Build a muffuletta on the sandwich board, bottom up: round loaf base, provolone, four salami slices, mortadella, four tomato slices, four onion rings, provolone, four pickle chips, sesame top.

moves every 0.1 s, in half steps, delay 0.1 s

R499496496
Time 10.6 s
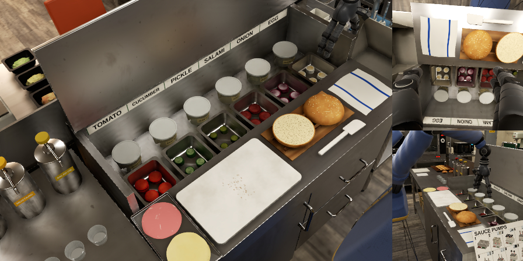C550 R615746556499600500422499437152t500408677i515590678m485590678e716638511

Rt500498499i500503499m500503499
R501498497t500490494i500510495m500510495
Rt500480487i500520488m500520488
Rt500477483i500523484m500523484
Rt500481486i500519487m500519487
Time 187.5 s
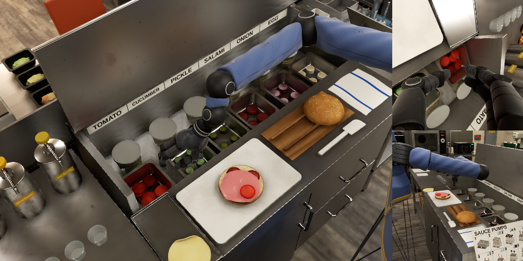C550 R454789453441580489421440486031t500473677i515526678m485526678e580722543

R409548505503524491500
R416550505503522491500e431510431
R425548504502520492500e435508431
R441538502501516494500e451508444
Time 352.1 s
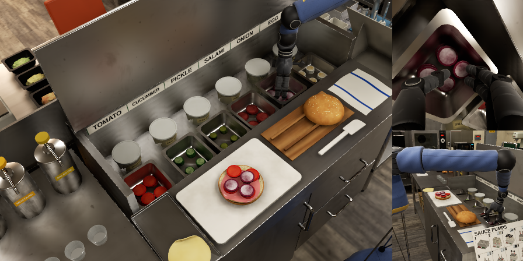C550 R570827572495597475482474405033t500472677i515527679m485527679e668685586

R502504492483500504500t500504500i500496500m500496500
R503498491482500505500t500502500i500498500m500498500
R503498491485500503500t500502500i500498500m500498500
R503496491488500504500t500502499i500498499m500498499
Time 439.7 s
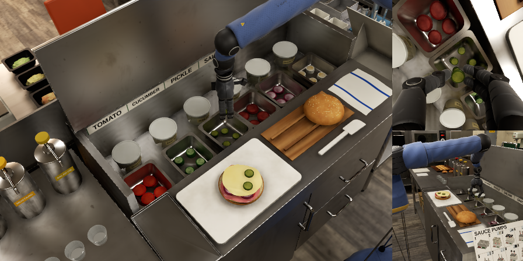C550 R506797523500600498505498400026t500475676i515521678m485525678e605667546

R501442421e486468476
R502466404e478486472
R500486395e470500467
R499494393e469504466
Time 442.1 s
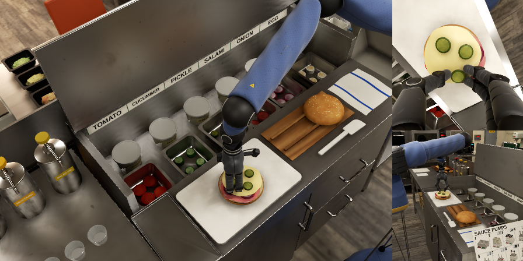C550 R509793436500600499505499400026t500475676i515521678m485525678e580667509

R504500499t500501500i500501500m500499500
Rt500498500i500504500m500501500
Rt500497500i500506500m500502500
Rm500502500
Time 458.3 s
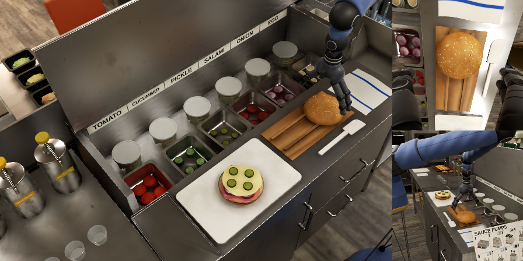C550 R602785524499600499565500424152t500397670i515601672m485601672e675647582

R518500512e531534513
hold
R499496496502498499500
hold
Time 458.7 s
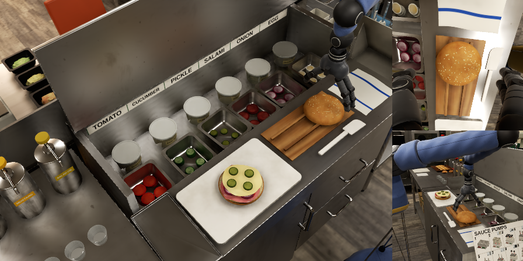C550 R605786527500600499565500424152t500397670i515601672m485601672e683652585

hold
hold
R501516497i500498501e503534508
R499536496500502500500t500503502i500496502m500497502e502558513
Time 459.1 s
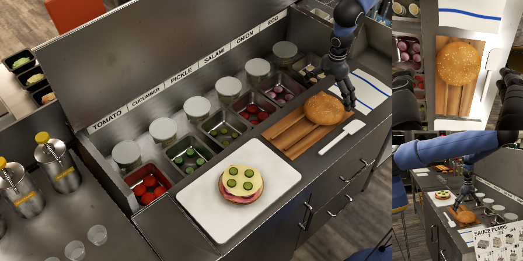C550 R605786527500600500565500424152t500397670i515601672m485601672e683652585

R498552494499502498500i500496503e494560512
R498556494t500501500i500499500m500499500e485548506
R500550493t500503502i500497502m500497502
R501540494t500502502i500499501
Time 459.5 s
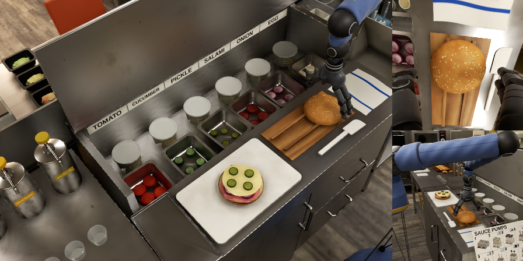C550 R605798526501600499564499424152t500399671i515598674m485599673e680662587

R502532496t500499500i500498501m500499500
R501528497t500505502i500495502m500495502
R501526497t500501500i500500499m500500501
R501522497i500502499m500501500e509532506
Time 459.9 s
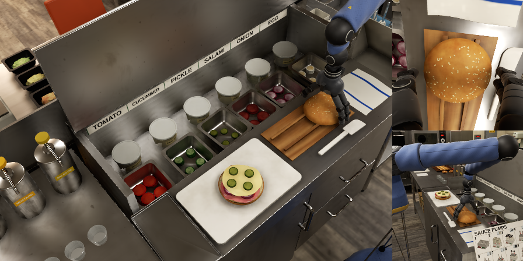C550 R605805526501600499565499424152t500403673i515594675m485595675e677668587

R501512497
Ri500501500
hold
Rt500503502i500496502m500496502
Rt500511504i500488504m500488504
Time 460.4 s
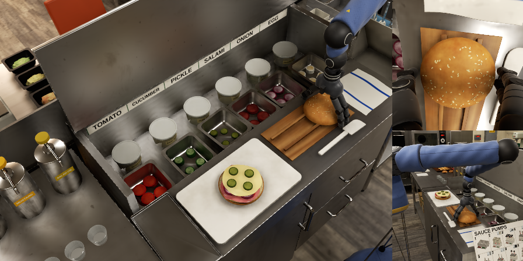C550 R605808526500600499565499424152t500402673i515597674m485597675e678672588

Rt500511503m500488503
Rt500508502i500490502m500490502
Rt500495499i500491501m500499501
Rt500494498i500498501m500497501
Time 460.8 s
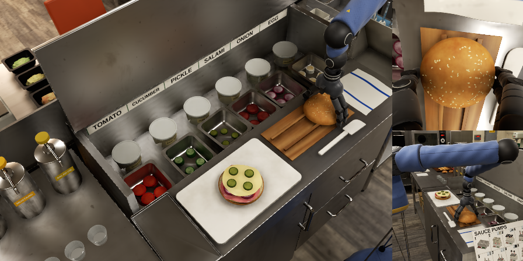C550 R605808526500600499565499424152t500410675i515586678m485587677e678672588

Rt500499501i500499502m500496502
Rt500504502i500496502m500493502
Rt500510504i500489501m500489501
Rt500509504
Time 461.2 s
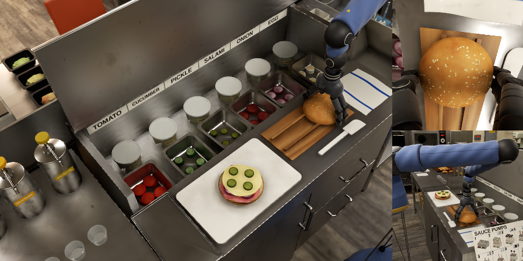C550 R605808526501600499565499424152t500407675i515584679m485584679e678672588

Ri500492501
Ri500494501
hold
R501498497t500509503i500493501m500493501
R501496497
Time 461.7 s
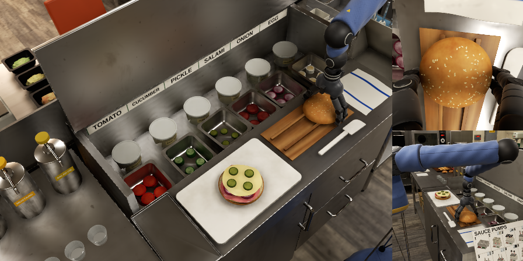C550 R605808526500600499565499424147t500409677i515578678m485579678e678672588

R501494497
hold
R501494497
R501492497t500508502i500493501m500492501
hold
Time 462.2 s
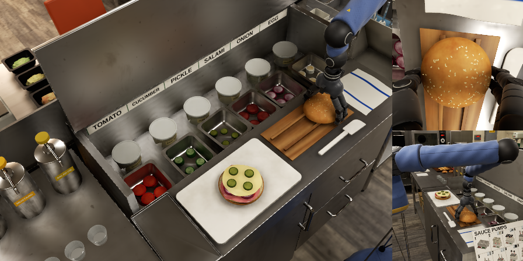C550 R605807526500600499565499424144t500411677i515577678m485578678e678671588

R501494497
R501494497
hold
Rt500508502i500493501m500492501
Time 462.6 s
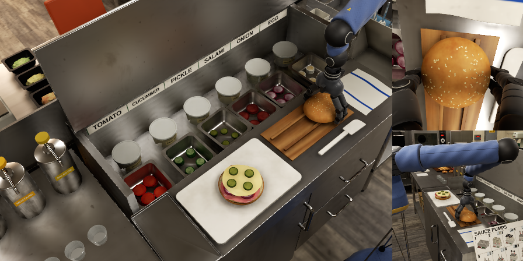C550 R605806526500600499565499424141t500412677i515575679m485576678e678671588

R501494497
hold
R501494497
hold
R501494497t500509501i500492500m500491501
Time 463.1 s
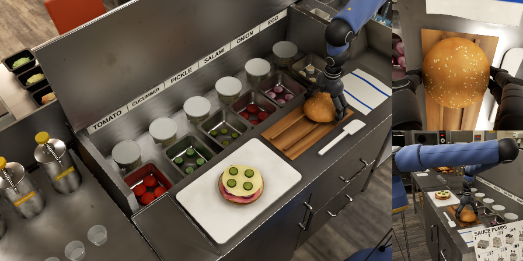C550 R605806526500600499565499424137t500414677i515573679m485574678e678671588

hold
hold
hold
hold
R501474497
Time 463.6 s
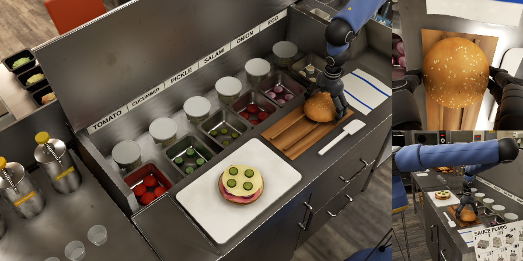C550 R605806526500600499565499424134t500415676i515571678m485572678e678671588

R499452496
R498436494
R493432490e509462496
R477438477t500511502i500492501m500491501e482462491
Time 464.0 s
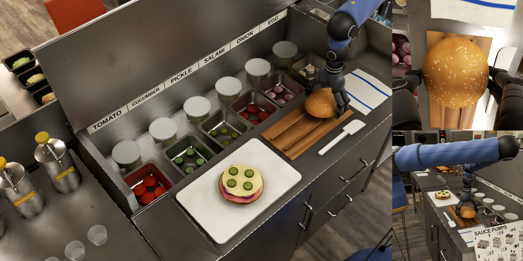C550 R605797526500600499564499424133t500415676i515570678m485571678e681666588

R457450459e451468485
R441470443e421478477
R431488436
R428496431
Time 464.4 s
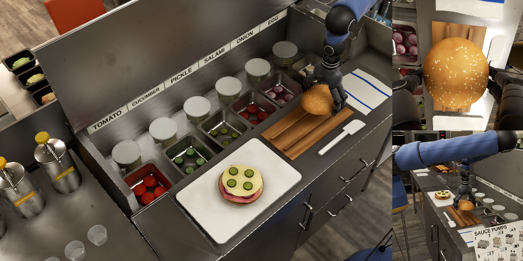C550 R597787518500600499564499424131t500417676i515570678m485571678e670659584

R429496430
R431496429e409500463
R429498430e407500457
R428496428e414500457
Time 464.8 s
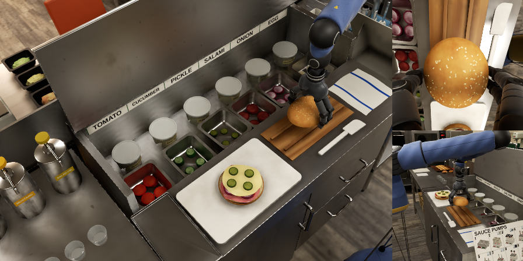C550 R581787503501600499564499424129t500418676i515569678m485570678e648658575

R427496429e418504455
R428496431e422506454
R431496431e424506450
R429498430e425510447
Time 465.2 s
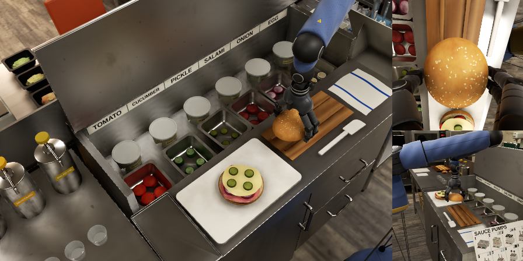C550 R566787487501600499564499424129t500418676i515568678m485570678e628658564

R429498430e429508447
R429496430
R428496428t500508502i500494501m500492501
R427496429
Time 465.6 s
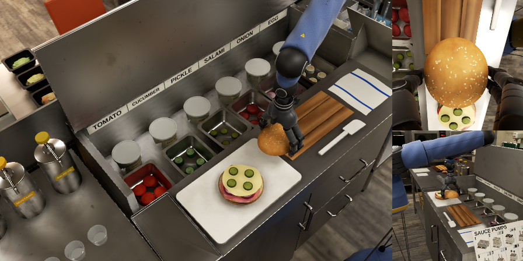C550 R551787472501600499565499424128t500418676i515568678m485569678e612659550

R428498431e437506434
R431496431
R431496431
R429498430
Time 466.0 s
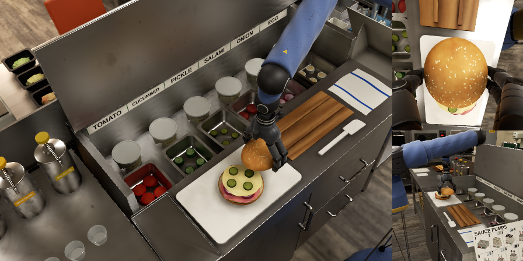C550 R535787457501600499565498424128t500418676i515567679m485568678e597660535

R432500433
R443508442
R456520455e465520449
R477528474e478518469
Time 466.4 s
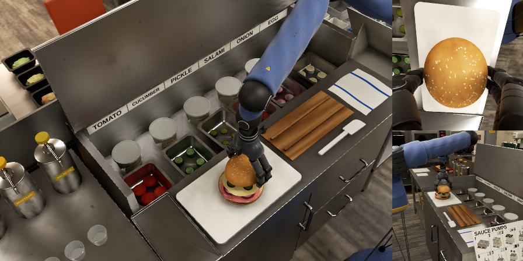C550 R521788443502600499565498424128t500418677i515567679m485568678e587663520

R494528492e490522490
R503524501
R503516501
R502508499
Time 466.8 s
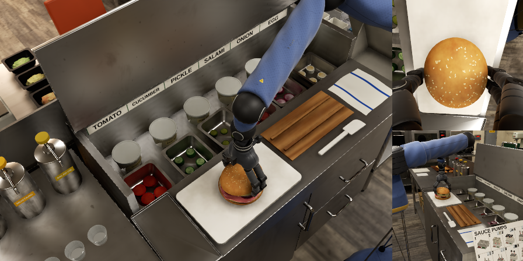C550 R518794440501600499565499424127t500418677i515567679m485568678e584667516

Rt500512502i500492500m500491500
hold
hold
Rt500513502i500491501m500490501
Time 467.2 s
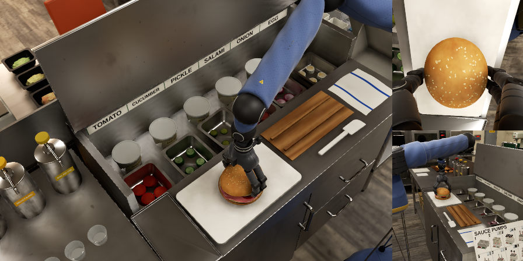C550 R518796440501600499565499424126t500419676i515567678m485568678e584668516

hold
hold
hold
Ri500491500
Rt500503502i500501501m500500501
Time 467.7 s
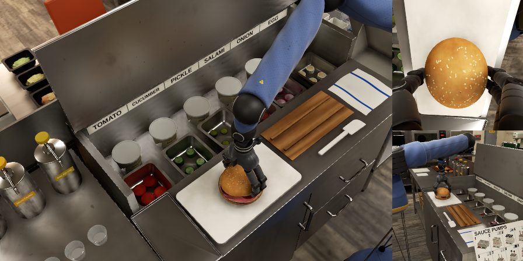C550 R518796440501600499565499424125t500420676i515566678m485567678e584668516

Rt500487498i500522498m500520498
Rt500477493i500531494m500530494
Ri500530491m500528492
Rt500488494i500520492m500520492
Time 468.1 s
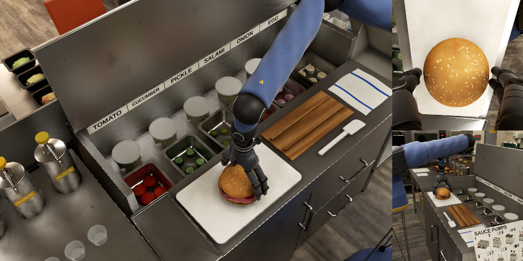C550 R518796440501600499565499424152t500403673i515590675m485591675e584668516

Rt500494497m500510496
Rt500496498i500504498m500505498
hold
hold
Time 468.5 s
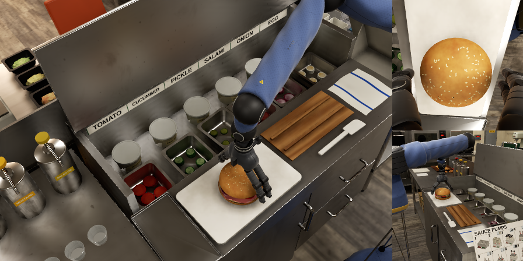C550 R518796440501600499565499424152t500394668i515604669m485605669e584668516

hold
hold
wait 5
R501490497
R501478497
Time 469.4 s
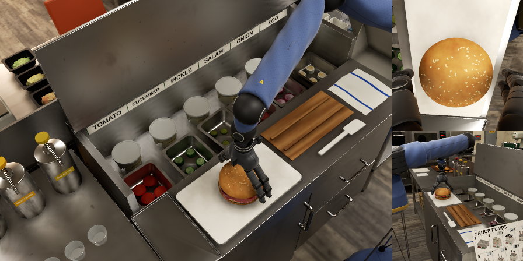C550 R518796440501600499565499424152t500393668i515604669m485605669e584668516

R501462497
R501448497
R501440497
R502440496
